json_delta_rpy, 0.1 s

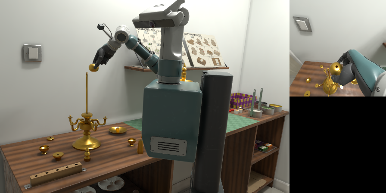R 469 -402 426, 40 31 -86, 57 -82 -2, 29, tips 14 17 124, 14 76 125, 6 45 62, -10 42 56, -22 41 51. Base. Camera -4 738 534, 17 -96 -21, -98 -18 5

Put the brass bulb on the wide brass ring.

{"arm": {"position": {"x": 6.0, "y": 5.2, "z": 0.0}, "rotation": {"roll": -0.1, "pitch": -0.2, "yaw": 0.0}, "grip": 0.14}}
